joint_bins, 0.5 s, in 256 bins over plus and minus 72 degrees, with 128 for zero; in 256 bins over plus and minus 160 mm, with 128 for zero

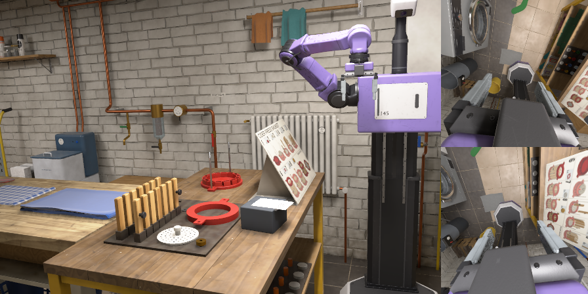R joints 152 45 58 113 -10 -111 92, 390 -167 374, 0 0 -100, 0 -100 0, 94. L joints 149 22 40 70 4 -118 65, 536 210 437, 0 0 -100, 0 -100 0, 94. Torso joints 828. Base. Camera 1931 -185 494, -93 -32 -19, -31 95 -6

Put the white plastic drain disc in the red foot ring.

128 128 128 128 128 128 128 255 128 128 128 129 128 128 128 255 128 254 130 132
